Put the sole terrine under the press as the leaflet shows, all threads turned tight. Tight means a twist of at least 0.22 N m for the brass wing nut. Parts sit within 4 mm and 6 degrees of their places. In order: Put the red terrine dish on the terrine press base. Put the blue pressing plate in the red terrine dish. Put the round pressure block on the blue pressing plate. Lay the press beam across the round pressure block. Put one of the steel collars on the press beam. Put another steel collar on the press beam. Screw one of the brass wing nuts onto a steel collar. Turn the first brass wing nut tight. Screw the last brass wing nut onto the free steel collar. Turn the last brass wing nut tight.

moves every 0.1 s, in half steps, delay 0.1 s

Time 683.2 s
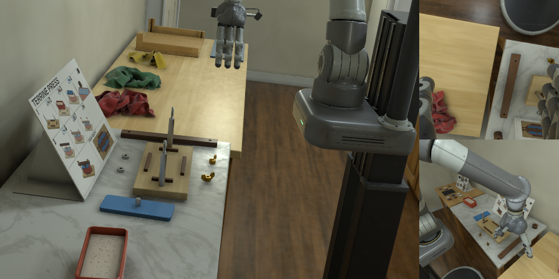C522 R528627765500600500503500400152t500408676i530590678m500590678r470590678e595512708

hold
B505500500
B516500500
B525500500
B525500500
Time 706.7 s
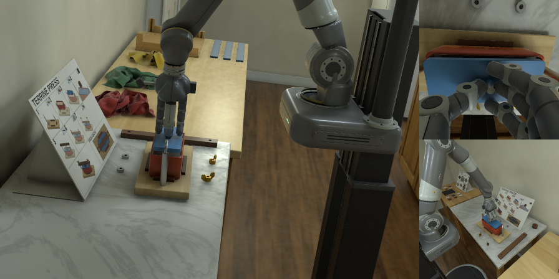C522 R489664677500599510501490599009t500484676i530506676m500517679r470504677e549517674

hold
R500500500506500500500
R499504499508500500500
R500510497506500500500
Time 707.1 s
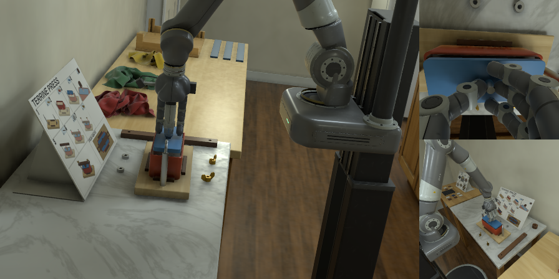C522 R489664677500599513501487599009t500484676i530506676m500517679r470504677e548517672

R501514499503500500500
R501518501
R500520500
R500516500
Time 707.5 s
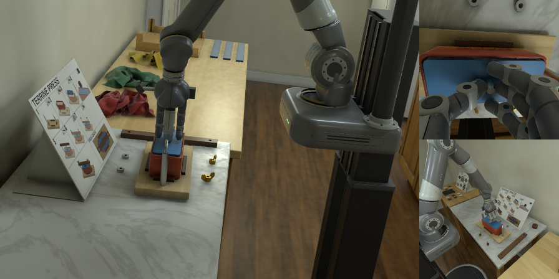C522 R489668677501599515501485599009t500484676i530506676m500517679r470504677e545519671

R500508500
hold
R501500499
hold
hold
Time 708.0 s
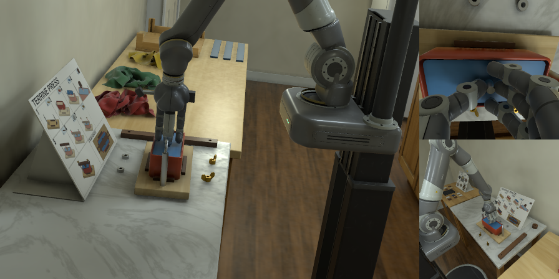C522 R489669676500599514501486599010t500484675i530506676m500518679r470504677e544519671

R500500500t500505498m500492497
R500502500t500502499m500497499
R500500500t500499500i500501500m500501500r500501500
R500498500t500497500i500503500m500502500r500503500
R500490500t500496500i500504500m500503500r500504500
R500476503t500496500i500505500m500504500r500505500
R495460512499504501500t500488500i500516501m500510499r500517501
R484446524497508503500t500481500i500518501m500516499r500522501
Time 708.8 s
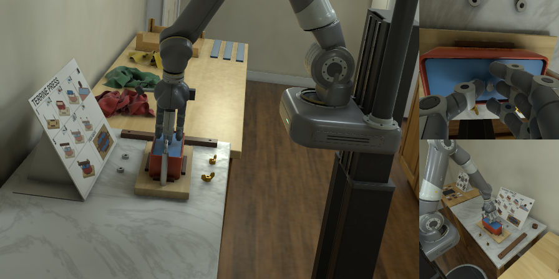C522 R488666677500599514501486599018t500480676i530510676m500521680r470509676e548517672

R474434544496516504500t500475500i500524501m500519499r500527501
R470428561495524506500t500480500i500522501m500518499r500521501
R472438580492530506500i500519501r500517501
R476456593491536508500m500506500r500510500
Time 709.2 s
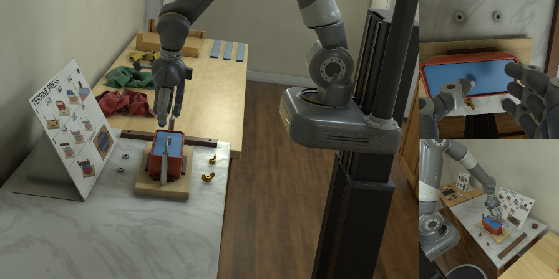C522 R483651688498599511516490598062t500457676i530536678m500542678r470537678e556513677

R481480606489540509500i500506500m500502500r500506500
R490504614488542508500
R495522616488544508500
R494534615486544509500e471522563
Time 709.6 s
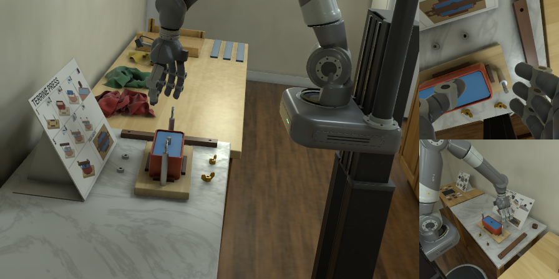C522 R479648712494600503547500588069t500453676i530545678m500545678r470545678e553515686

R485542610485544508500e462532570
R472544606486542506500e453542568
R453548595488538505500e446554567
R435550582490534505500
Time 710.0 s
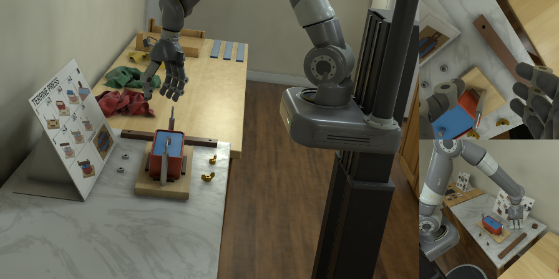C522 R475658736489599495573512568069t500453676i530545678m500545678r470545678e543525702

R416552562492526503500
R403550540495518503500
R393546517497510503500
R388542499
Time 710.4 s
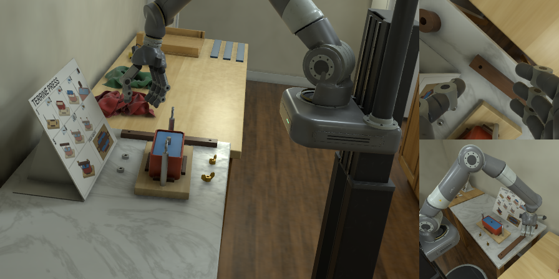C522 R456669749486599490584517552069t500453676i530545678m500545678r470545678e527543711

R384538485
R385536478
R391532475
R402528474
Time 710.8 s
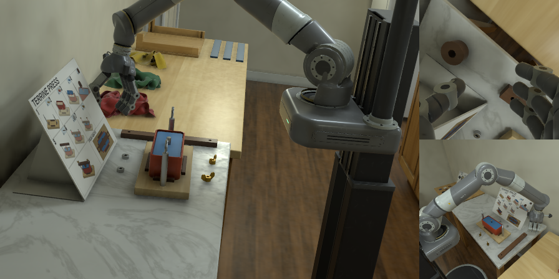C522 R431677747486599490584517552069t500453676i530545678m500545678r470545678e513563710

R421522478
R441518485
R467514489
R487512494
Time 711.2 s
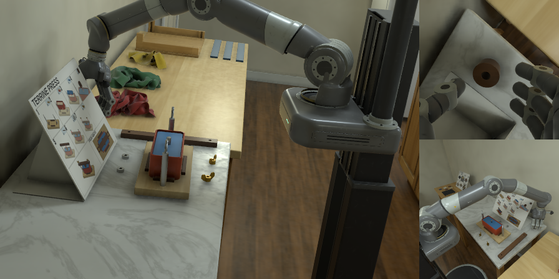C522 R415682743486599490584517552069t500453676i530545678m500545678r470545678e507578708

hold
hold
hold
hold
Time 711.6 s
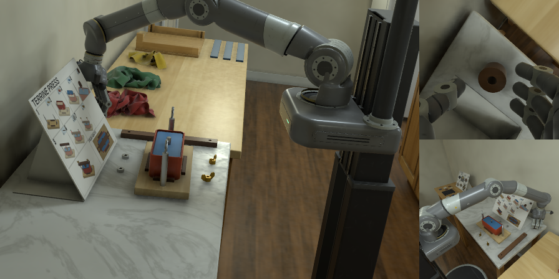C522 R414683743485598491584517552069t500453676i530545678m500545678r470545678e506578708

R499510499t500504500i500496500m500496500r500496500
R499522499t500512500i500488500m500488500r500488500
R500530500t500512500i500488500m500488500r500488500
R499528501t500512500i500488500m500488500r500488500
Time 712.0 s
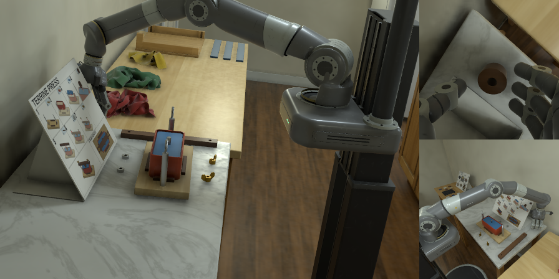C522 R414687742486598491584517552056t500459676i530539678m500539678r470538678e506581709

R500522500t500501500i500499500m500499500r500499500
R500516500t500504499i500497499m500497499r500497499
R501510501t500507498i500497499m500496499r500497499
Rt500510498i500495499m500494499r500495499
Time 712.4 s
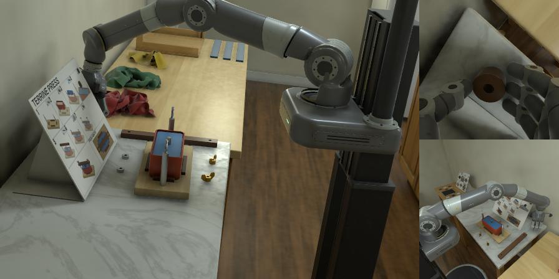C522 R414691743485598491584517552046t500465676i530532678m500533678r470532678e505583709

hold
Ri500497500m500493499r500497500
Rm500491499
Rt500507499i500498500r500498500
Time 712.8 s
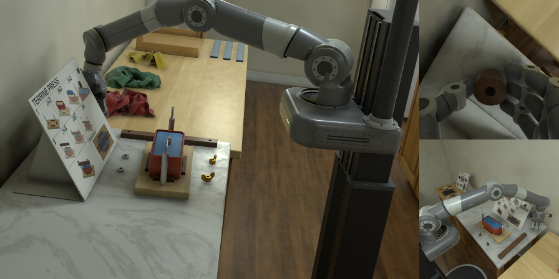C522 R414691743485598491584517552042t500468675i530527677m500534678r470527677e505583709

R500500500
R500490500
R501478501i500498500m500490498r500498500
R506456508e510468506
R515438516t500507499m500488498e516452509
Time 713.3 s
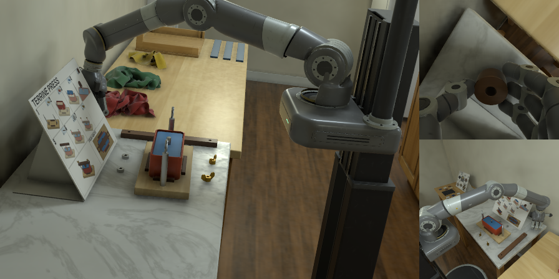C522 R415688743485598491583517552042t500469675i530526677m500534679r470525677e506579709

R535428518e526426504
R554424511e537406498
R572430500e546396493
R589444491501498499500e553396488
